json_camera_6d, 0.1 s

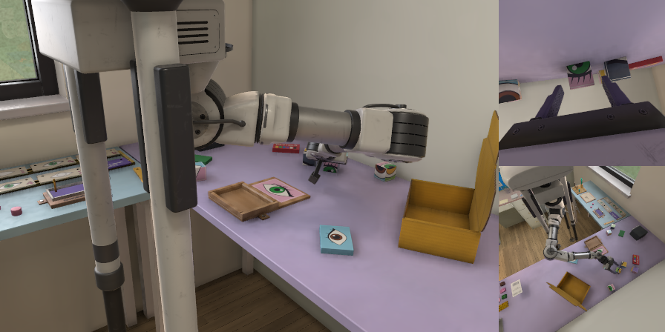R 252 -21 1320, 30 16 94, -94 -14 32, 72. Base. Camera 521, 1 -93 -38
{"arm": {"position": [0.252, -0.021, 1.320], "rotation": [-0.182, 0.977, -0.113, -0.938, -0.138, 0.319], "gripper": 0.072}, "base": [0.000, 0.000, 0.000]}

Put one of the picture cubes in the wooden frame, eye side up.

{"arm": {"position": [0.254, -0.011, 1.330], "rotation": [-0.184, 0.977, -0.108, -0.936, -0.140, 0.323], "gripper": 0.054}, "base": [0.000, 0.000, 0.000]}
